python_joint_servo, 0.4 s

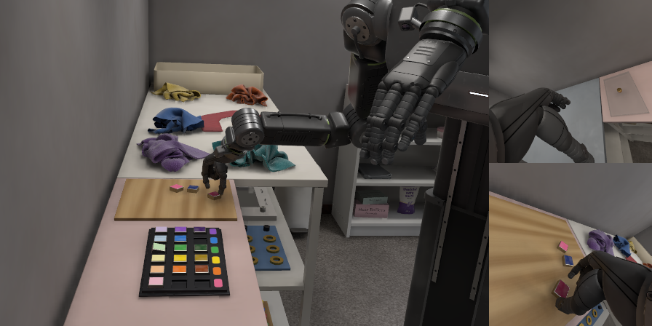R joints -33 13 36 117 -6 -78 66, 205 -523 36, 0 0 -100, 3 -100 0, 23, tips 13 14 104, 13 64 105, 5 36 62, -8 34 56, -18 33 50. L joints 133 40 -126 129 73 -63 91, 465 122 360, 0 0 -100, -100 0 0, 81, tips 13 10 103, 18 -89 104, 3 -90 105, -11 -90 102, -24 -88 86. Torso joints 798. Base. Camera 967 425 519, -64 -70 -32, -75 66 5
right.servo_j([-0.576, 0.219, 0.627, 2.042, -0.097, -1.368, 1.157])
right.gripper.move(0.023)
right.move_thumb(0.013, 0.014, 0.104)
right.move_index(0.013, 0.064, 0.105)
right.move_middle(0.005, 0.036, 0.062)
right.move_ring(-0.008, 0.034, 0.056)
right.move_little(-0.018, 0.033, 0.050)
left.servo_j([2.327, 0.701, -2.195, 2.247, 1.273, -1.093, 1.593])
left.gripper.move(0.081)
left.move_thumb(0.013, 0.010, 0.103)
left.move_index(0.018, -0.089, 0.104)
left.move_middle(0.003, -0.090, 0.105)
left.move_ring(-0.011, -0.090, 0.102)
left.move_little(-0.024, -0.088, 0.086)
torso.move(0.798)
base.move(0.000, 0.000, 0.000)

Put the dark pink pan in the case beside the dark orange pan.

right.servo_j([-0.574, 0.212, 0.612, 2.000, -0.109, -1.319, 1.158])
right.gripper.move(0.015)
right.move_thumb(0.013, 0.021, 0.104)
right.move_index(0.013, 0.058, 0.105)
right.move_little(-0.018, 0.033, 0.049)
